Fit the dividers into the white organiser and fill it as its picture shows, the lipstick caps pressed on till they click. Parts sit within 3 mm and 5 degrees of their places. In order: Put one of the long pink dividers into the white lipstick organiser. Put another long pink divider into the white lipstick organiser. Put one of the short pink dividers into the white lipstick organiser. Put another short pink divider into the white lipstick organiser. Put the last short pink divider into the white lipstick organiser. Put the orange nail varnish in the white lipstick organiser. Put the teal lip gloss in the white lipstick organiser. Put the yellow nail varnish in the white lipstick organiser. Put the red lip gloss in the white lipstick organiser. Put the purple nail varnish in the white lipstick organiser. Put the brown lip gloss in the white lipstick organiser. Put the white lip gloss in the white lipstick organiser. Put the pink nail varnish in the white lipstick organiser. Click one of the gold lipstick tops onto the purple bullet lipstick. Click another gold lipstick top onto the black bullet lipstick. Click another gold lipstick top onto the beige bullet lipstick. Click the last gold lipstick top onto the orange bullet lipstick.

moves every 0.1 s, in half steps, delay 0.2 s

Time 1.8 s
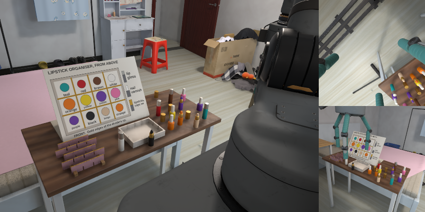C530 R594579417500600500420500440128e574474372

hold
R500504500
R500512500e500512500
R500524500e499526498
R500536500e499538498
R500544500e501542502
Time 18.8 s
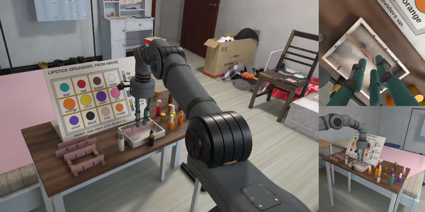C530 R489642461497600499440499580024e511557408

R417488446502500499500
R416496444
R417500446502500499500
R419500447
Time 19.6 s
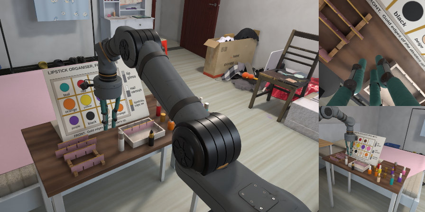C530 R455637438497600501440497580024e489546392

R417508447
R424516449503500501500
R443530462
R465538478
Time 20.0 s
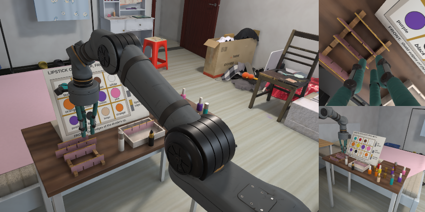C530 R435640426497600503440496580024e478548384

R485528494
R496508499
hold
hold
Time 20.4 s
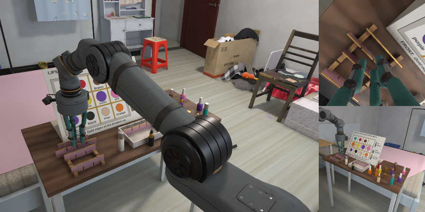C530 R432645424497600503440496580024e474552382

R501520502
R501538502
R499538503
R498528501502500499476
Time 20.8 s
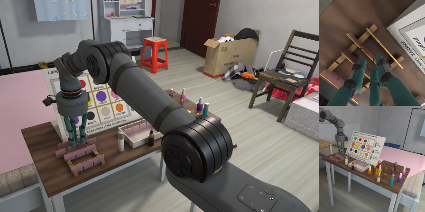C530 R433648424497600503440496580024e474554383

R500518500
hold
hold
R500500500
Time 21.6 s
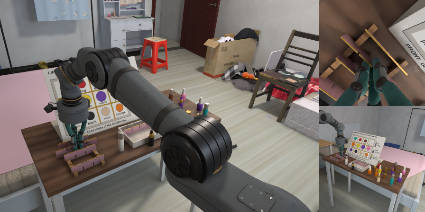C530 R432653424497600504440495580008e473556383

R501484497
R504466499
R521446508
R542438518499502498500
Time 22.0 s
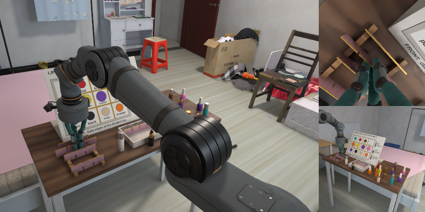C530 R432649424497600504440495580008e474554383

R568448532
R587468541497500497500
R597484546
R600494547497500497500
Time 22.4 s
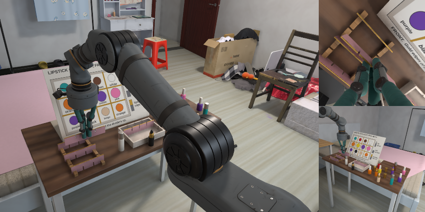C530 R446639430498600504440496580008e483544386

R602498546
R602500546499500496500
R599500545499500496500
R597500546
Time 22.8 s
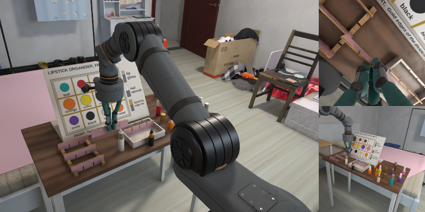C530 R468638441500600502440498580008e496540393

R600502547499500496500
R597508544
R575526534
R545538521
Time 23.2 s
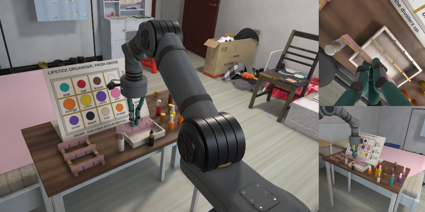C530 R491639451502600501440500580008e508541399

R518528509499500498500
R505510503
hold
hold
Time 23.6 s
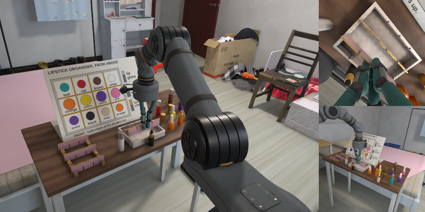C530 R495644453502600500440501580007e511545403

R500502500
R499506503502500499500
R501508502
R500508500
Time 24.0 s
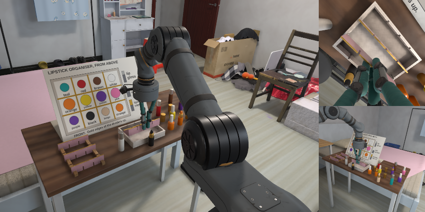C530 R495645453502600501440500580007e511545403

R500506500
R497504499
R499504498501498502500
R500506500499498503500
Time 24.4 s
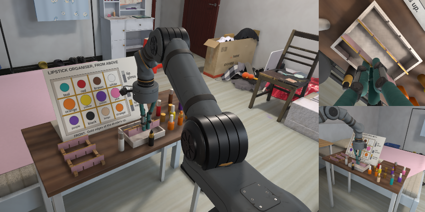C530 R495646453502600502440500580007e511545403

R501508502499500503500
R503512501497500503500
R503510501
R501508502
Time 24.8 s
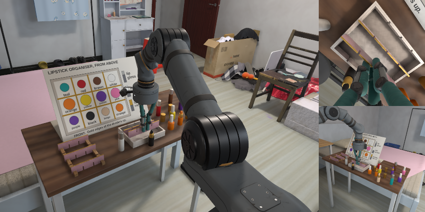C530 R495648453500600500439500580007e512547404

R501510502
R501512502
R500512500
R502510499
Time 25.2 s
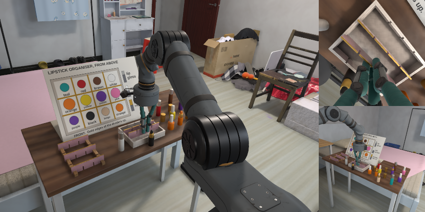C530 R495650453500600500439500580007e512548404

R503506501
hold
hold
R501502502500500500514
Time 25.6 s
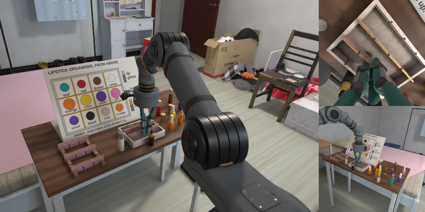C530 R495651453500600500439500580007e512549405

R501502502500500500509
hold
R500500500
hold
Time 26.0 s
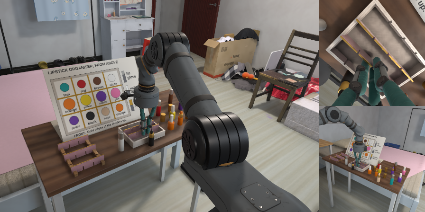C530 R495652454500600500439500580017e512549405

hold
hold
hold
R500486500
R499468498500500500507
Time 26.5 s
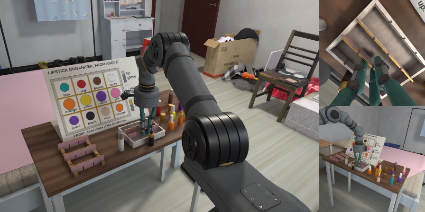C530 R495651453500600500439500580017e512549405

R496444493
R489428485
R469430464
R449442443
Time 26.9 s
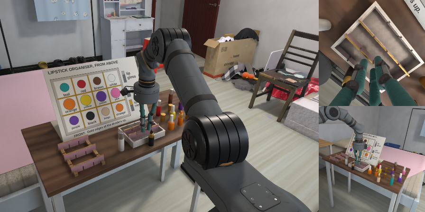C530 R494643453500600501439500580024e512542401

R436458427
R432476422
R429490420
R431498420497502499500
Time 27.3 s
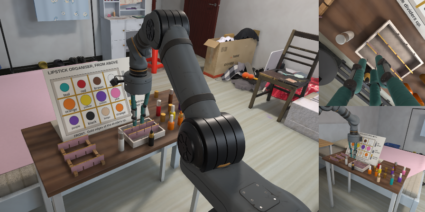C530 R483631440500600501439499579024e504530390

R431506420
R431514420e460488461
R434530423
R444546434
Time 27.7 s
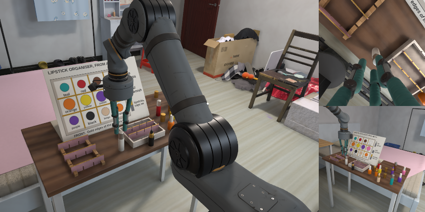C530 R468631422500600500440500580024e495526380

R460558454
R477556476
R493536492
hold
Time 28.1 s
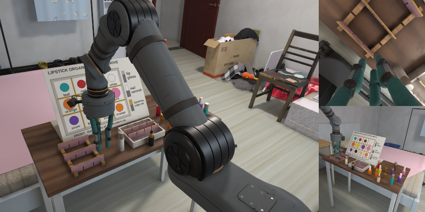C530 R458642410501600500440501580024e486530377

hold
hold
R500512500
R503524501
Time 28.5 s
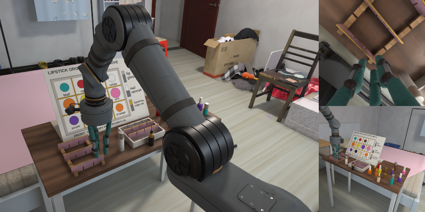C530 R457645410500600500440500580024e486531377

R502526499
R500520500500500500476
R500512500
hold
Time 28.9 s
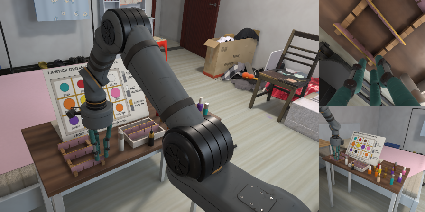C530 R458650410501600499440501580024e484534379

R500502500
hold
hold
hold
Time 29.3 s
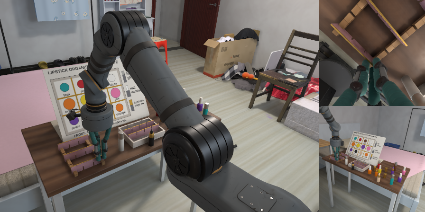C530 R458650410500600500440500580009e484534379

hold
R500486500
R500470500500502500500
R503456501500514500500
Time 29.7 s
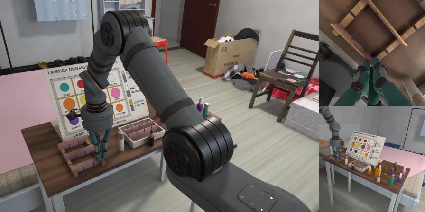C530 R457649410500600500440501580007e485533379

R508450504500524500500
R515444512499532498500
R521444520499534498500
R530450528499536498500
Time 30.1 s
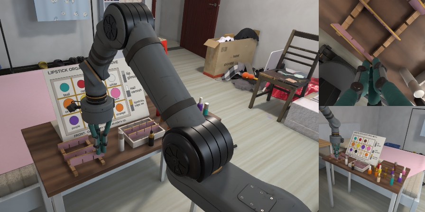C530 R459640410500600500450500587007e488528376

R537460534499536498500
R542468539500536500500
R546472542500538500500
R547480541499536498500
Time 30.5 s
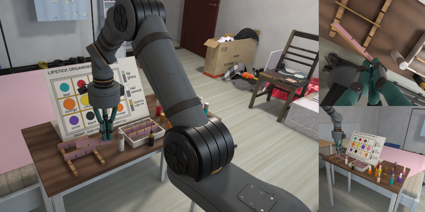C530 R465630417501600500476500597007e495524377

R549484545499536498500
R547490546499536498500
R549492545500536500500
R551494544500536500500
